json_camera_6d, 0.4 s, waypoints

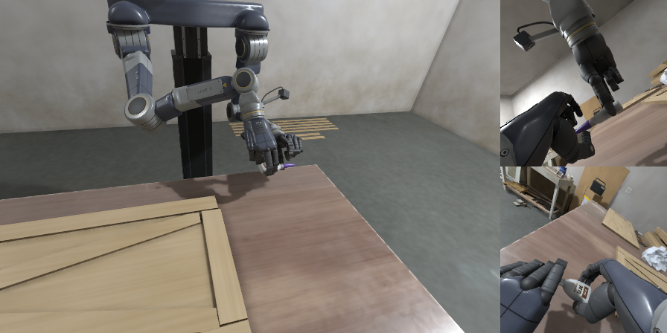R 48 -1 734, 6 81 59, 29 55 -78, 33, tips 15 23 124, 24 71 125, 6 71 125, -10 42 56, -22 42 51. L 109 -3 753, 15 88 -46, -20 48 85, 17, tips 17 -25 107, 17 -70 107, 6 -43 74, -10 -40 66, -21 -39 60. Camera 490, 7 -83 -56
{"right": {"position": [0.048, -0.001, 0.734], "rotation": [0.955, -0.216, 0.201, 0.289, 0.550, -0.783], "gripper": 0.033, "thumb": [0.015, 0.023, 0.124], "index": [0.024, 0.071, 0.125], "middle": [0.006, 0.071, 0.125], "ring": [-0.010, 0.042, 0.056], "little": [-0.022, 0.042, 0.051]}, "left": {"position": [0.109, -0.003, 0.753], "rotation": [-0.969, 0.034, -0.245, -0.199, 0.481, 0.854], "gripper": 0.017, "thumb": [0.017, -0.025, 0.107], "index": [0.017, -0.070, 0.107], "middle": [0.006, -0.043, 0.074], "ring": [-0.010, -0.040, 0.066], "little": [-0.021, -0.039, 0.060]}}

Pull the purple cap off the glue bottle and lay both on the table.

{"right": {"position": [0.048, -0.001, 0.734], "rotation": [0.955, -0.216, 0.201, 0.289, 0.550, -0.783], "gripper": 0.019, "thumb": [0.019, 0.063, 0.107], "index": [0.022, 0.049, 0.119], "middle": [0.006, 0.053, 0.118], "ring": [-0.010, 0.041, 0.057], "little": [-0.021, 0.042, 0.051]}, "left": {"position": [0.107, 0.003, 0.748], "rotation": [-0.969, 0.034, -0.245, -0.199, 0.481, 0.854], "gripper": 0.017, "thumb": [0.017, -0.024, 0.107], "index": [0.017, -0.070, 0.107], "middle": [0.006, -0.043, 0.074], "ring": [-0.010, -0.040, 0.066], "little": [-0.021, -0.039, 0.060]}}
